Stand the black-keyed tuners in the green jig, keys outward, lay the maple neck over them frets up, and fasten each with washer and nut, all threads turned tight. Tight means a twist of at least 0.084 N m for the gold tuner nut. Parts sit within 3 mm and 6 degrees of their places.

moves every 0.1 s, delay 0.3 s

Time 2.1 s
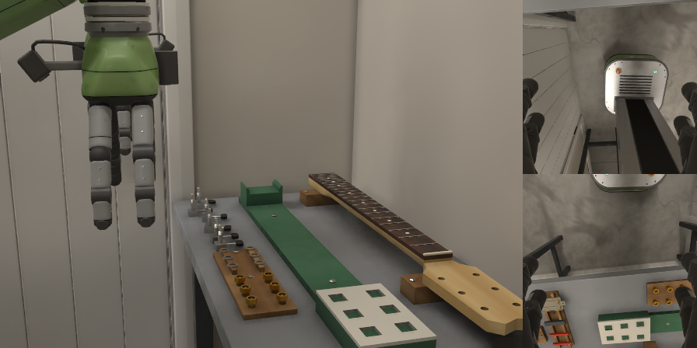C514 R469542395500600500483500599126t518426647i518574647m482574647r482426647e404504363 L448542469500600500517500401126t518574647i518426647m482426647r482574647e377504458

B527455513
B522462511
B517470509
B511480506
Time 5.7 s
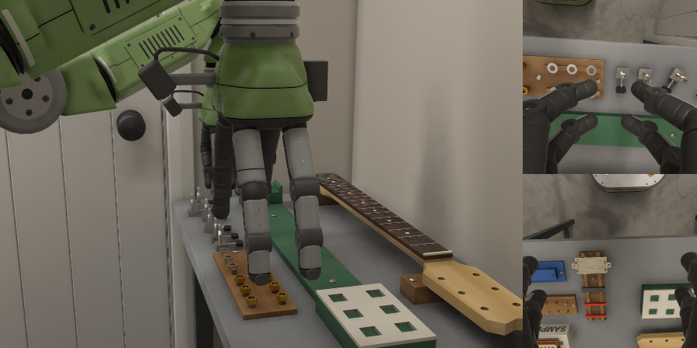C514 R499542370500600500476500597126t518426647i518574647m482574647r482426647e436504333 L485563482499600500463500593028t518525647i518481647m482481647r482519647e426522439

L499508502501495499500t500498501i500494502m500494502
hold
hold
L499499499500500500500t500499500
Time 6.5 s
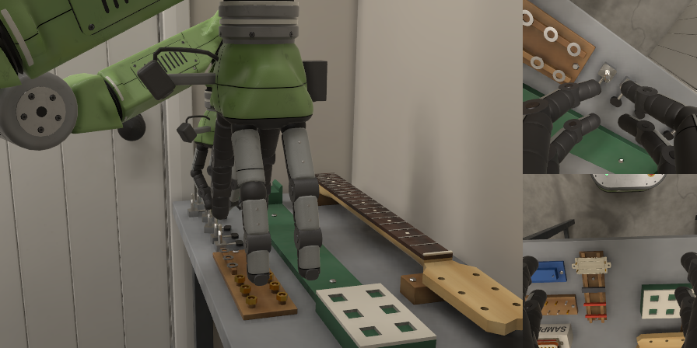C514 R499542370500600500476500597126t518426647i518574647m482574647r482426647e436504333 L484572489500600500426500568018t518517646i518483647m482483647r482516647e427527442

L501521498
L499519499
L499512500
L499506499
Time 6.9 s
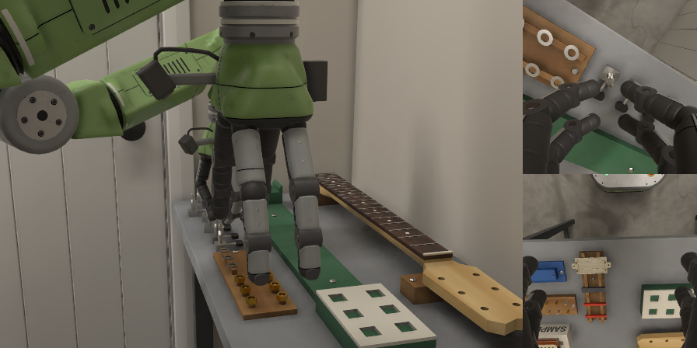C514 R499542370500600500476500597126t518426647i518574647m482574647r482426647e436504333 L486578488499600499432500573018t518517646i518483647m482483647r482516647e427528442

L499502499
hold
hold
hold
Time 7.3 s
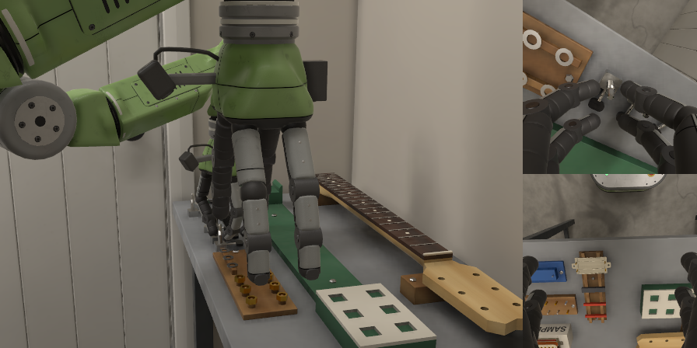C514 R499542370500600500476500597126t518426647i518574647m482574647r482426647e436504333 L486583488499600499432500573018t518517646i518483647m482483647r482517647e426530441

hold
L499498499
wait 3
Lt500495500i500505500m500505500r500495500
L499499499
Lt500495500i500505500m500505500r500494500
Lt500495500i500505500m500505500r500494500
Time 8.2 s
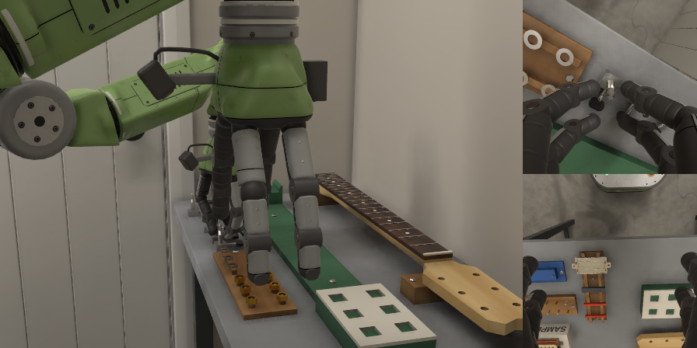C514 R499542370500600500476500597126t518426647i518574647m482574647r482426647e436504333 L486583488500600500432500573018t518517646i518483647m482483647r482517647e426530441

Lt500495500i500505500m500505500r500494500
Lt500495500i500505500m500505500r500494500
Lt500501500i500500499m500505500r500495500
Lt500497499i500505498m500503499r500497499
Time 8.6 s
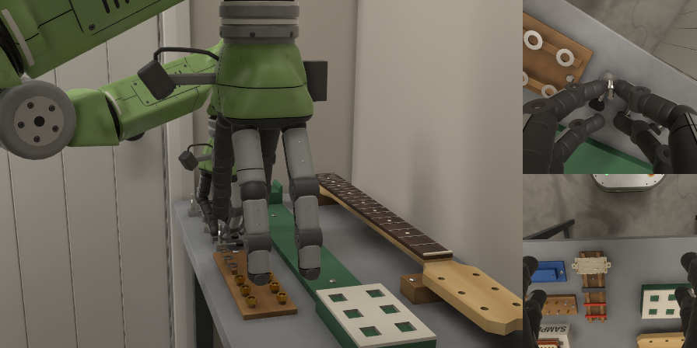C514 R499542370500600500476500597126t518426647i518574647m482574647r482426647e436504333 L486582488500600500432500573007t518511647i518488647m482488647r482511647e426530441

Lt500494497i500510496m500507496r500493496
Lt500490495i500514494m500512493r500488493
Lt500490495i500515494m500512494r500487493
hold
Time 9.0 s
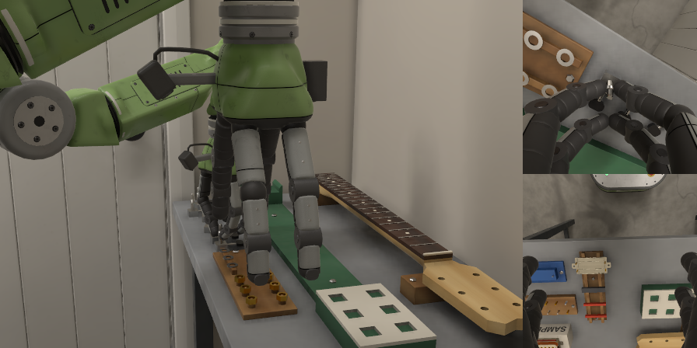C514 R499542370500600500476500597126t518426647i518574647m482574647r482426647e436504333 L486582488500600500432500573005t518510647i518489647m482492647r482506648e426530441

Lt500491496
hold
hold
Lt500495498i500507497m500506497r500494497
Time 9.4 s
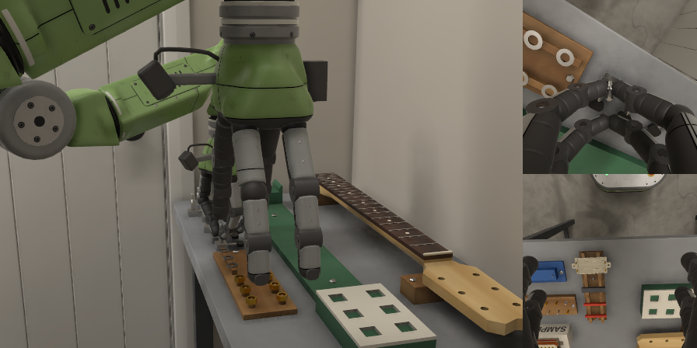C514 R499542370500600500476500597126t518426647i518574647m482574647r482426647e436504333 L486582488500600500432500573002t518508646i518491647m482494646r482505646e426530441

Lt500500499i500501500m500501500r500499500
Lt500501500i500499500m500499500r500501500
Lt500501500i500498500m500498500r500502500
Lt500502500i500498500m500498500r500502500
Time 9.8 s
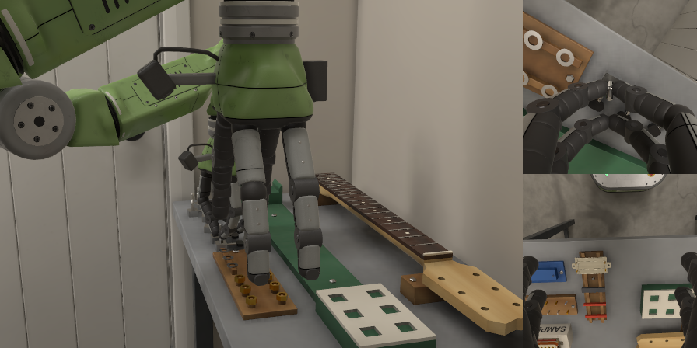C514 R499542370500600500476500597126t518426647i518574647m482574647r482426647e436504333 L486582488500600500432500573002t518509646i518490647m482493646r482505646e426530441

Lt500502500i500497500m500497500r500503500
Lt500505500i500495500m500494500r500507500
Li500496499r500507500
Lr500506500
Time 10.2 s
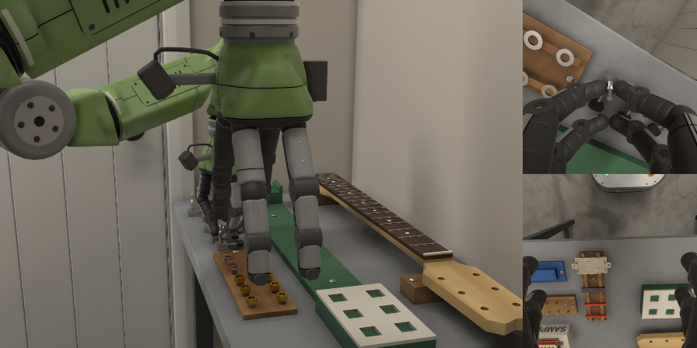C514 R499542370500600500476500597126t518426647i518574647m482574647r482426647e436504333 L486582488500600500432500573007t518511647i518488647m482491646r482507646e426530441

Lm500498501
hold
Lm500499500
hold
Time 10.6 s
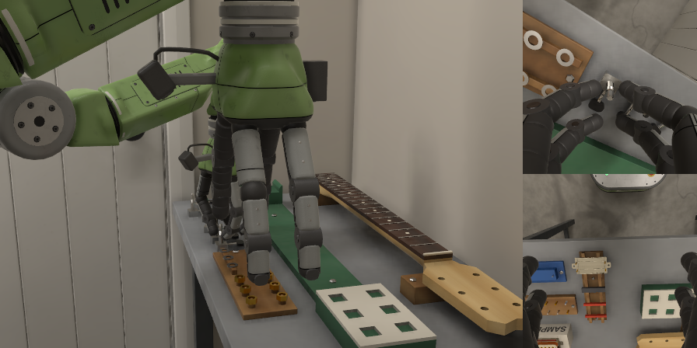C514 R499542370500600500476500597126t518426647i518574647m482574647r482426647e436504333 L486582488500600500432500573016t518516647i518484646m482486646r482515646e426530441

hold
L500501500
L501503501
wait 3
Lt500495500i500504500m500504500r500495500
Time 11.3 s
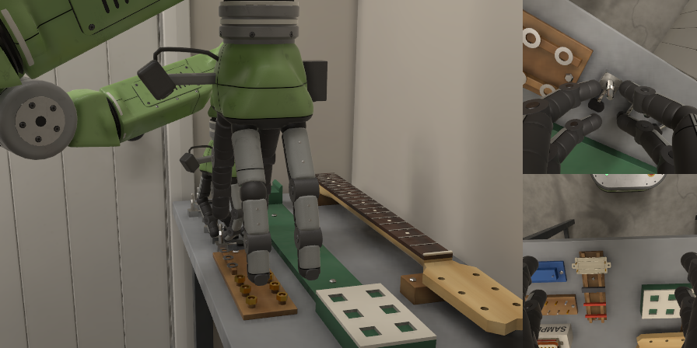C514 R499542370500600500476500597126t518426647i518574647m482574647r482426647e436504333 L486583489499600500432500573016t518516647i518484646m482485646r482515646e426530441

hold
Lt500495500
Lt500495500i500504500m500504500r500495500
Lt500495500i500504500m500504500r500495500
Lt500499500i500501500m500504500r500495500
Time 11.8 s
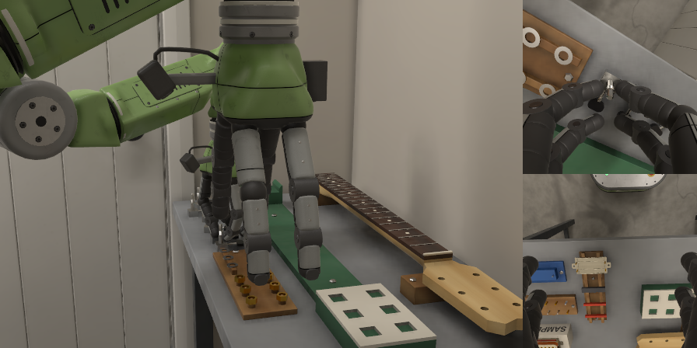C514 R499542370500600500476500597126t518426647i518574647m482574647r482426647e436504333 L486583489500600500432500573009t518511647i518487646m482488646r482512646e426530441

Lt500501499i500499500m500504500r500495500
Lm500504500
Lt500496499i500504499m500502499r500497499
Lt500492498i500509497m500507497r500493496
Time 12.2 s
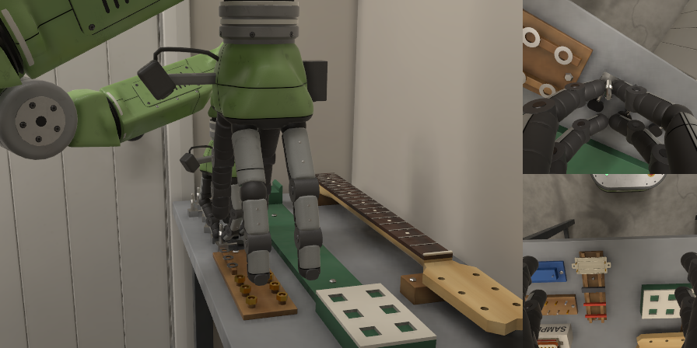C514 R499542370500600500476500597126t518426647i518574647m482574647r482426647e436504333 L486583489500600500432500573006t518509647i518488647m482492646r482507647e427530441

Lt500489496i500514494m500512494r500488493
Li500515494m500512494r500488494
Lt500491496m500512494r500488494
hold
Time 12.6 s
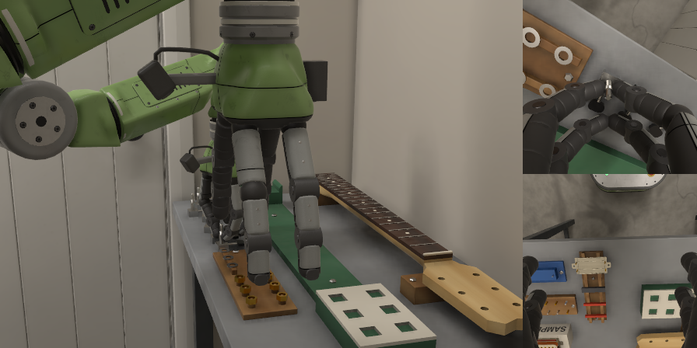C514 R499542370500600500476500597126t518426647i518574647m482574647r482426647e436504333 L486583489500600500432500573004t518508647i518488647m482492646r482505647e427530441

hold
L500488499
L501475498500503500500
L505464490500512500500
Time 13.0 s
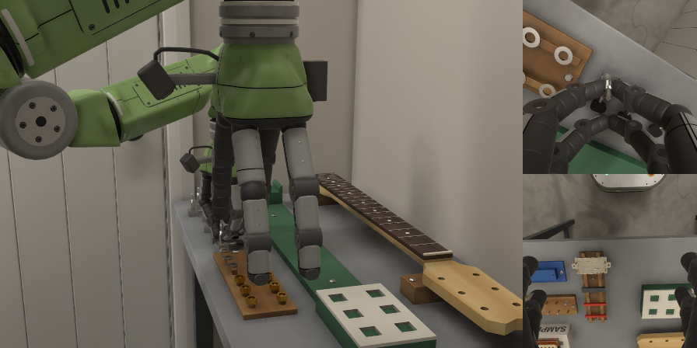C514 R499542370500600500476500597126t518426647i518574647m482574647r482426647e436504333 L486583489500600500432500573003t518507646i518489647m482493646r482504646e426530441

L511460479499523500500
L519471466497537501500
L525486456497549501500
L526495452496553500500
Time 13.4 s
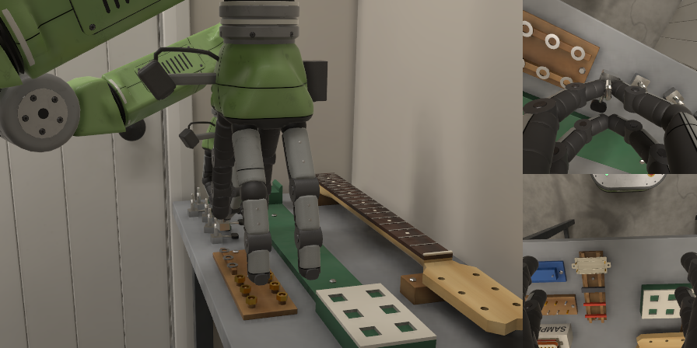C514 R499542370500600500476500597126t518426647i518574647m482574647r482426647e436504333 L488572486500600500441500581003t518507646i518489647m482493646r482504646e427528441

L524498451495554499500
L521499452495554498500
L520499453495553498500
L518498454494553497500
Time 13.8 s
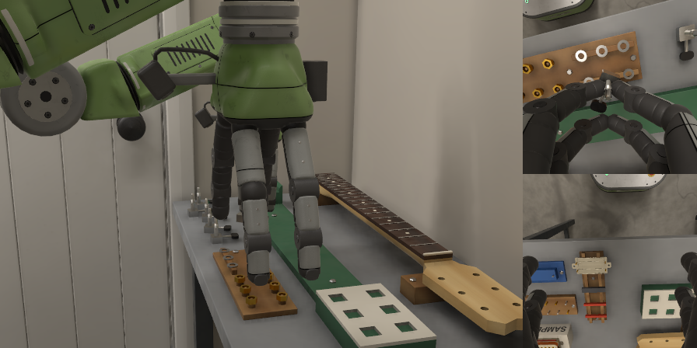C514 R499542369500600500476500597126t518426647i518574647m482574647r482426647e436504333 L499566467497600496510505599003t518507646i518489647m482493646r482504646e432522439

L517498454494554496500
L516499457494553496500
L516498458493553496500
L516498460493553495500
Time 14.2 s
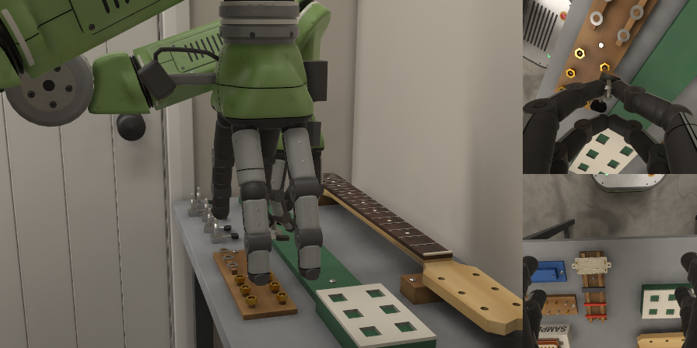C514 R499542370500600500476500597126t518426647i518574647m482574647r482426647e436504333 L508566446495599491580510559003t518507646i518489647m482493646r482504646e437519435

L516498462493552494500
L515500465492551494500
L514503469492548494500
L512509475493539494500
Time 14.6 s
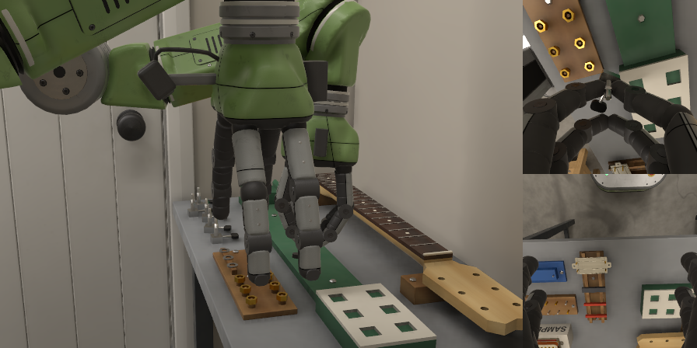C514 R499542369500600500476500597126t518426647i518574647m482574647r482426647e436504333 L515565428492599487598506482003t518507646i518489647m482493646r482504646e443514431

L510513481495530495500
L506515489497518496500
L502512496498507498500
L499507500
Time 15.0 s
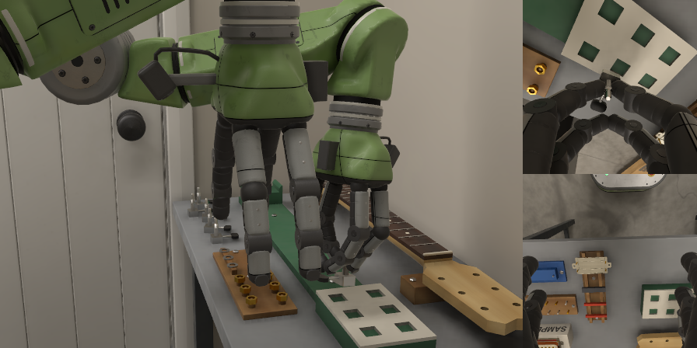C514 R499542369500600500476500597126t518426647i518574647m482574647r482426647e436504333 L522568415489598483566494425003t518507646i518489647m482493646r482504646e451511427

hold
L498500500500499499500
hold
L499499500
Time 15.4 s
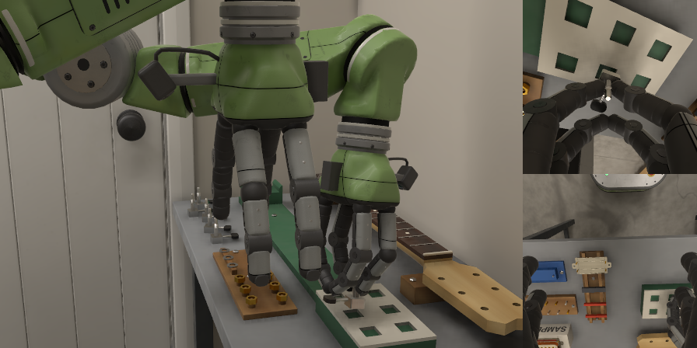C514 R499542369500600500476500597126t518426647i518574647m482574647r482426647e435504333 L523573413489598482557491418003t518507646i518489647m482493646r482504646e452512426

hold
hold
hold
L499499501
hold
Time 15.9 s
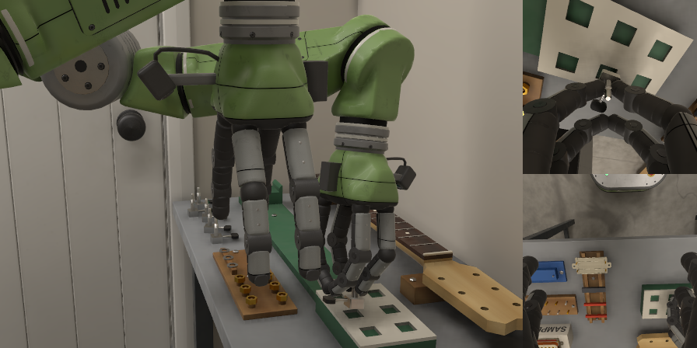C514 R499542369500600500476500597126t518426647i518574647m482574647r482426647e436504333 L523573413490598482557491418003t518507646i518489647m482493646r482504646e452513426

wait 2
L499502500499501501500
L499505500498502502500e506495501
L499504500
L500502501
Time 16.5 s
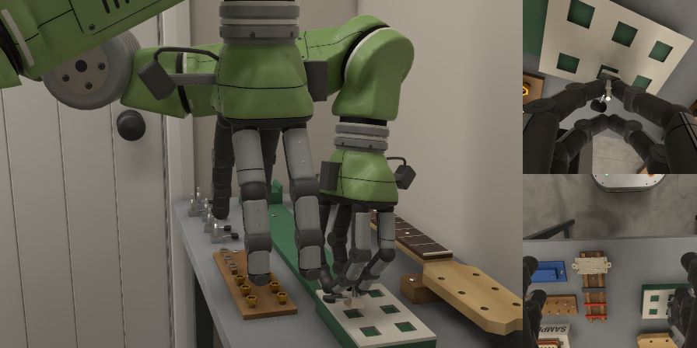C514 R499542369500600500476500597126t518426647i518574647m482574647r482426647e436504333 L523573413490598482557491418003t518507646i518489647m482493646r482504646e452513426

hold
L499500501
L500500502
hold
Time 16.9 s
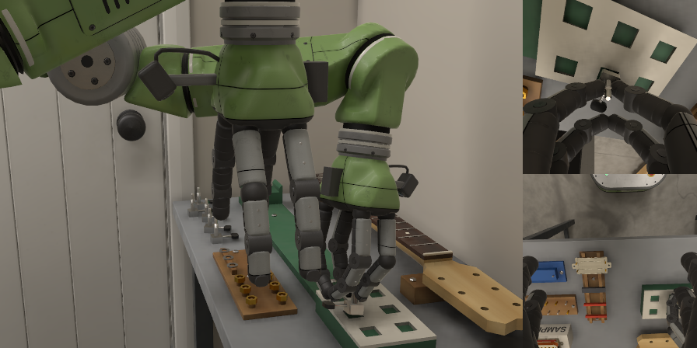C514 R499542369500600500476500597126t518426647i518574647m482574647r482426647e435504333 L523575413488597481556491418003t518507646i518489647m482493646r482504646e453511427

L499500499504500498500
L497502497509500495500
L496503495511500493500
L496503495510500494500
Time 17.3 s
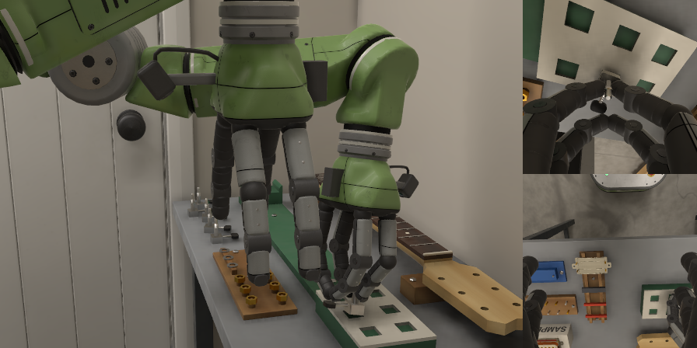C514 R499542369500600500476500597126t518426647i518574647m482574647r482426647e435504333 L523575414488597481556491418003t518507646i518489647m482493646r482504646e454511427

L496502496507500496500
L498501498504500497500
hold
L499500500
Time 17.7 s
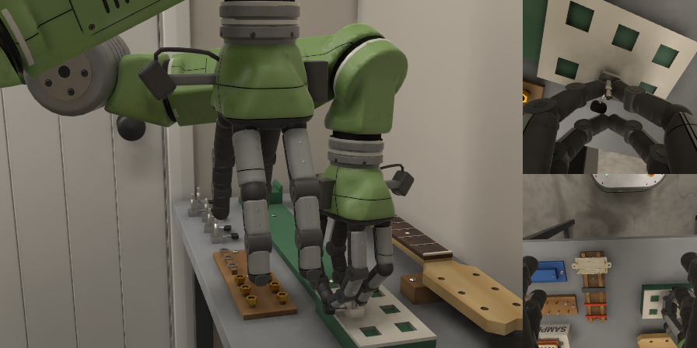C514 R499542369500600500476500597126t518426647i518574647m482574647r482426647e435504333 L523576412496600495556498417003t518507646i518489647m482493646r482504646e448514424

hold
hold
hold
hold
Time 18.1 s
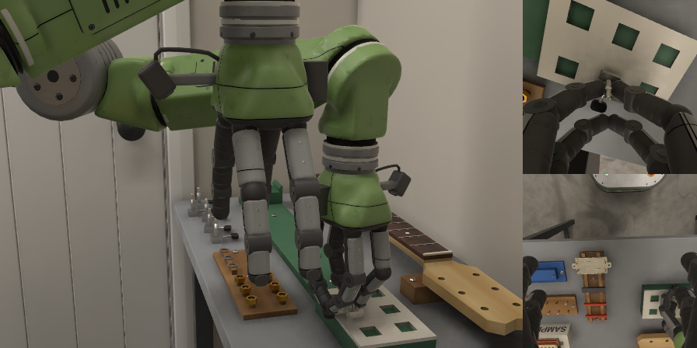C514 R499542369500600500476500597126t518426647i518574647m482574647r482426647e436504333 L522577412498600498556500417003t518507646i518489647m482493646r482504646e447515423

Lt500495498i500507498m500506498r500494498
Lt500501500i500501500m500501500r500499500
Li500499500m500499500r500501500
Lt500502500i500499500m500498500r500501500
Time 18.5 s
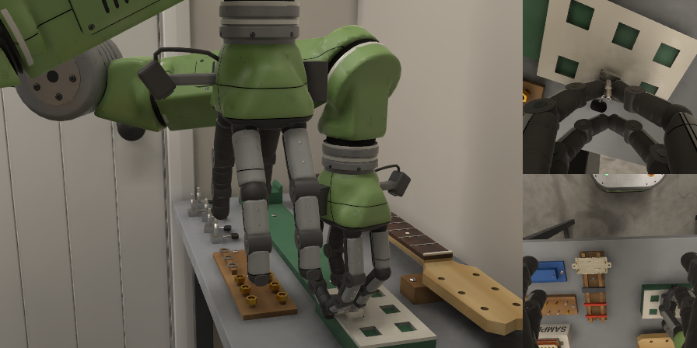C514 R499542369500600500476500597126t518426647i518574647m482574647r482426647e435504333 L522577412498600498556500417003t518507646i518489647m482493646r482504646e447515423

Li500498499m500498499r500502499
Lt500503499i500497499m500497499r500503499
Lt500507500i500493500m500493500r500509500
Li500495500r500509501
